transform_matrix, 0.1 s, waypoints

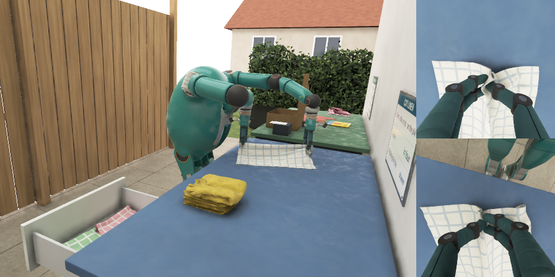R 267 -100 890, 1 0 -100, -27 96 0, 0, tips 0 -7 143, 12 3 144, -12 3 145. L 587 1 893, 2 2 -100, 26 -96 -1, 0, tips 0 8 145, 12 -3 147, -12 -3 146. Base. Camera 695 -1500 1290, -40 88 -26, 91 42 4
right matrix: -0.962 -0.272 0.006 0.267 -0.272 0.962 -0.003 -0.100 -0.005 -0.005 -1.000 0.890; gripper: 0.000; thumb: 0.000 -0.007 0.143; index: 0.012 0.003 0.144; middle: -0.012 0.003 0.145
left matrix: 0.964 0.264 0.024 0.587 0.264 -0.964 0.017 0.001 0.027 -0.010 -1.000 0.893; gripper: 0.000; thumb: 0.000 0.008 0.145; index: 0.012 -0.003 0.147; middle: -0.012 -0.003 0.146
base: 0.000 0.000 0.000

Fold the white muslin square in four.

right matrix: -0.931 -0.364 0.006 0.277 -0.364 0.932 -0.002 -0.112 -0.005 -0.004 -1.000 0.917; thumb: 0.000 0.011 0.133; index: 0.012 -0.011 0.137; middle: -0.012 -0.012 0.137
left matrix: 0.935 0.350 0.054 0.589 0.349 -0.937 0.021 0.015 0.058 -0.001 -0.998 0.920; thumb: 0.000 -0.015 0.132; index: 0.012 0.017 0.136; middle: -0.012 0.013 0.137
base: 0.000 0.001 0.000
